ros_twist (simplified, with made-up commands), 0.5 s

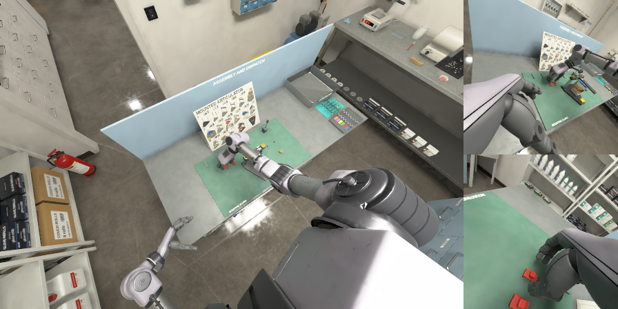R 446 -270 56, 0 1 -100, 25 97 1, 43, tips 15 18 124, 23 76 126, 5 76 126, -11 40 66, -27 38 59. L 298 93 244, -50 -67 -55, -86 47 21, 96, tips 15 12 123, 26 -105 124, 5 -106 125, -16 -106 122, -40 -102 103. Base. Head -48 66. Camera 200 -44 962, 27 -30 -91, -74 -67 0

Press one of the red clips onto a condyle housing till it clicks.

right_twist: {linear: {x: 0.001, y: 0.000, z: -0.016}, angular: {x: 0.00, y: 0.00, z: 0.01}}
right_gripper: {position: 0.039}
right_thumb: {thumb_x: 0.000, thumb_y: 0.007, thumb_z: 0.000}
right_index: {index_x: -0.001, index_y: -0.010, index_z: 0.000}
right_middle: {middle_x: 0.000, middle_y: -0.007, middle_z: 0.000}
right_ring: {ring_x: 0.000, ring_y: 0.000, ring_z: 0.000}
right_little: {little_x: 0.000, little_y: 0.000, little_z: 0.000}
left_twist: {linear: {x: 0.000, y: 0.000, z: 0.000}, angular: {x: 0.00, y: 0.00, z: 0.00}}
left_gripper: {position: 0.096}
left_thumb: {thumb_x: 0.000, thumb_y: 0.000, thumb_z: 0.000}
left_index: {index_x: 0.000, index_y: 0.000, index_z: 0.000}
left_middle: {middle_x: 0.000, middle_y: 0.000, middle_z: 0.000}
left_ring: {ring_x: 0.000, ring_y: 0.000, ring_z: 0.000}
left_little: {little_x: 0.000, little_y: 0.000, little_z: 0.000}
cmd_vel: {linear: {x: 0.000, y: 0.000}, angular: {z: 0.000}}
head: {pan: 0.00, tilt: 0.00}
